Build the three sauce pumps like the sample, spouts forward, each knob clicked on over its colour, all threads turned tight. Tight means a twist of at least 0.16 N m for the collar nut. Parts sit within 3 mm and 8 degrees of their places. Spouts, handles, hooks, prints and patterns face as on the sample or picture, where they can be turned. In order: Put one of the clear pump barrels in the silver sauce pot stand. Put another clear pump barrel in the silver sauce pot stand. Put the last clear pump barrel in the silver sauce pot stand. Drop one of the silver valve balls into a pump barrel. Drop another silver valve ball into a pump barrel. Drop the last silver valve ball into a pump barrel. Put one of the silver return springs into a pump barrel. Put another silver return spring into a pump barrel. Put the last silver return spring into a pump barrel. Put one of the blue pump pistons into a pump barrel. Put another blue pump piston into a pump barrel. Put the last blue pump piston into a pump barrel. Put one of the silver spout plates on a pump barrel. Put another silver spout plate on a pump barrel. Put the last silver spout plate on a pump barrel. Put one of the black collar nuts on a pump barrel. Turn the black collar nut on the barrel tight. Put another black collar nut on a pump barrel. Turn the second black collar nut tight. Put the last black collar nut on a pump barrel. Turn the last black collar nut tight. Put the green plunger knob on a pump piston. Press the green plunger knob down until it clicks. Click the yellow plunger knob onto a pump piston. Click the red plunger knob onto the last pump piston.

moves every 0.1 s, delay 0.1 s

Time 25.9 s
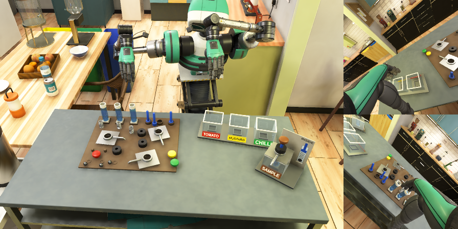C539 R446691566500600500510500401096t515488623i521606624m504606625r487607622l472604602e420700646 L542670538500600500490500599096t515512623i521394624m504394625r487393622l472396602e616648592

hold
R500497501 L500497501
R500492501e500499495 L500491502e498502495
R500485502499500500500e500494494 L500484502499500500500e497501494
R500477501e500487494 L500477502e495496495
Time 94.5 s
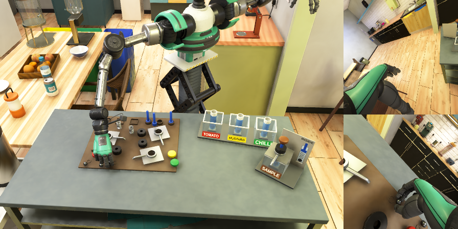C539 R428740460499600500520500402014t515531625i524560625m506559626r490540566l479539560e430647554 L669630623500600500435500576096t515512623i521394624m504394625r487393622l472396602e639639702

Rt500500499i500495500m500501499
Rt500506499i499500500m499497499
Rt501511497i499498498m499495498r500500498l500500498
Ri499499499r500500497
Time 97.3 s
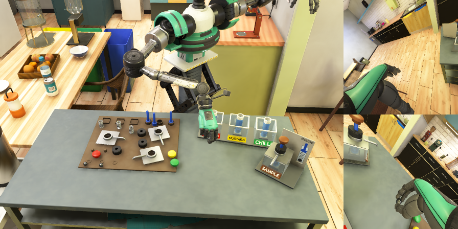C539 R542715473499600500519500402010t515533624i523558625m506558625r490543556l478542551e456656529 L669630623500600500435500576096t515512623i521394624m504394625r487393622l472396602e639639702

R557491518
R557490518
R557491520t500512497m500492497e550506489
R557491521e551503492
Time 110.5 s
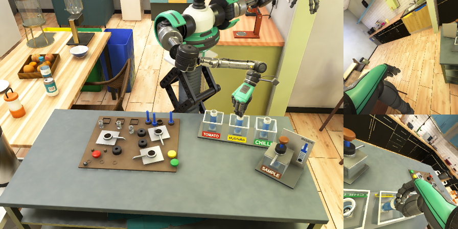C539 R579709507499600500431500428009t515535625i524562625m506556625r489543556l478542551e514645522 L669630623500600500435500576096t515512623i521394624m504394625r487393622l472396602e639640702

R499500500
hold
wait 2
R499500500e498496500
R497500500e499493500
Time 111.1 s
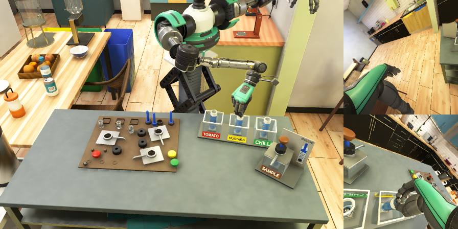C539 R579709507499600500431500428009t515535625i524562625m506556625r489543556l478542551e514645522 L669630623500600500435500576096t515512623i521394624m504394625r487393622l472396602e639640702

hold
hold
hold
R500500500t501507498i498494498m500499500
R500501500t500502499i499498499m500499500e502494501
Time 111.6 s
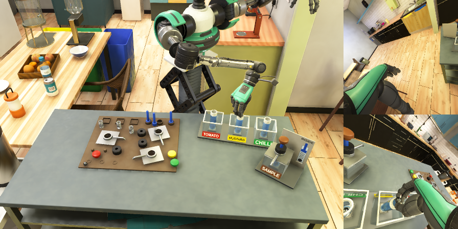C539 R578709507499600500431500428009t515535625i524562625m506556625r489543556l478542551e514643522 L669630623500600500435500576096t515512623i521394624m504394625r487393622l472396602e639640702

R500500500t500499500i500501500m500501500e501492501
Rt500499500m500502500e501492501
R500499500t500498500i500502500m500503500
R499497500t500498500i500502500m500503500
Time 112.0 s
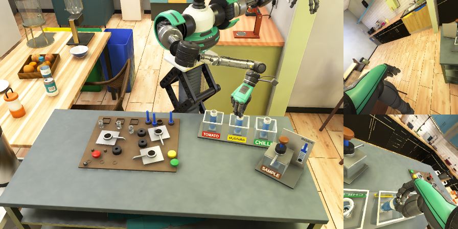C539 R578709507499600500431500428012t515533625i524564625m506557625r489543556l478542551e514641522 L669630623500600500435500576096t515512623i521394624m504394625r487393622l472396602e639639702

R496495498t500494500i500505500m500507500r500499501l500499501
R491492496t500489500i500510500m500512500r500499502
R477493490500502500500t500488500i500511500m500513500r500498506l501498505
R463496484500503500500i500507500r500499504l501499504
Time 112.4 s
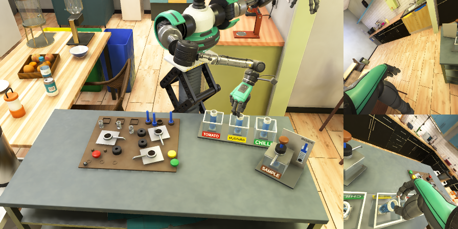C539 R576707506499600500431500428029t515525625i524571625m506567625r490542557l478541552e513640522 L669630623500600500435500576096t515512623i521394624m504394625r487393622l472396602e639639702

R450501479500505500500i500501500l501498504e455496493
R444504478500506500500m500502500r501498503l501499503
R442506477500507500500r501498503
R442506478500507500500r500499503
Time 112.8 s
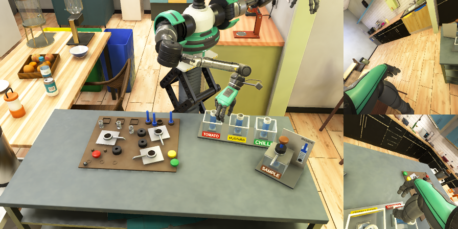C539 R556708498500600500426500433040t515519625i524575625m506574625r490540562l479538557e496639519 L669630623500600500435500576096t515512623i521394624m504394625r487393622l472396602e639639702

R442507479500507500500l500500502
R442508479500508500500r500501501e454503508
R441508479500508501500r500501501e457502511
R441508480500507501500r500501501
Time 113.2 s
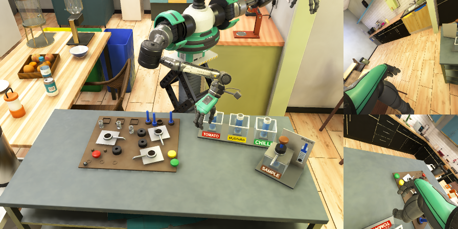C539 R532711489500600500419500441040t515519625i524575625m506574625r490540565l479538559e475641521 L669630623500600500435500576096t515512623i521394624m504394625r487393622l472396602e639640702

R441507481500507500500
R441508482500508500500r500500501
R441508482500508500500
R441508483500507500500
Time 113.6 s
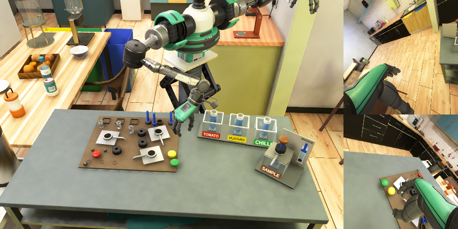C539 R508714481500600500413501450040t515519625i524574625m506574625r490540566l479539559e458644528 L669630623500600500435500576096t515512623i521394624m504394625r487393622l472396602e639640702

R440508483500507501500
R440508484500507501500
R440508485500508500500
R440508485499508500500
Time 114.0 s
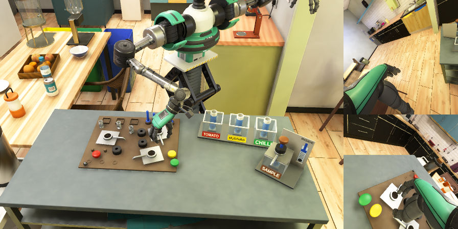C539 R484718474500600501409501459040t515519625i524574625m506574625r490540566l479538559e445648536 L669630623500600500435500576096t515512623i521394624m504394625r487393622l472396602e639640702

R440508486499507501500
R440508487500507501500
R439507487500507500500
R439507488499507500500
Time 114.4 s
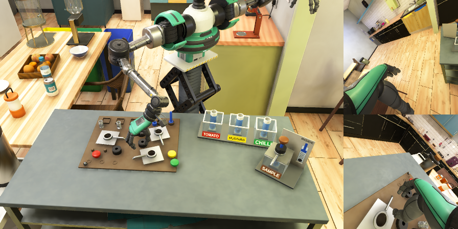C539 R459721468500600501405500469040t515519625i524574625m506574625r490540566l479538559e438649543 L669630623500600500435500576096t515512623i521394624m504394625r487393622l472396602e639640702

R439508489499507500500
R439508490500508501500
R439508490500508501500
R440509490499507500500
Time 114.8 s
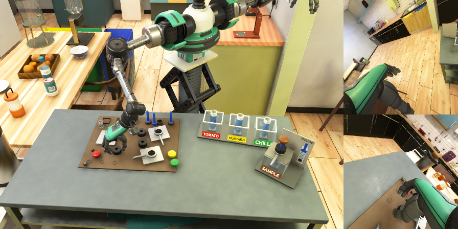C539 R434724463500600501402501479040t515519625i524574625m506574625r490540566l479538559e435650547 L669630623500600499435500576096t515512623i521394624m504394625r487393622l472396602e639640702

R440510491499506500500
R440511492500506501500
R447511493500504501500
R457512494499503501500
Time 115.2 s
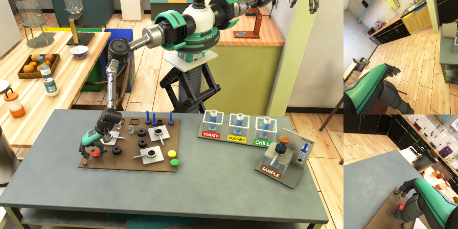C539 R409729460501600502401501488040t515519625i524574625m506574625r490540566l479538559e437650544 L669630623500600499435501576096t515512623i521394624m504394625r487393622l472396602e639640702

R474512496
R489511498
R498508499
hold
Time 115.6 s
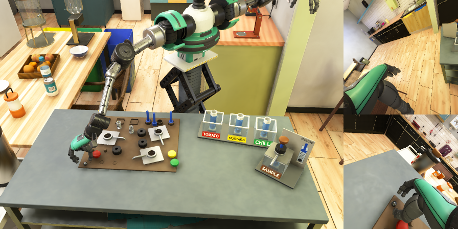C539 R400734459500600501401500489040t515519625i524574625m506574625r490540566l479538559e443652539 L669630623500600500435500576096t515512623i521394624m504394625r487393622l472396602e639640702

hold
R500501500
hold
R500500500
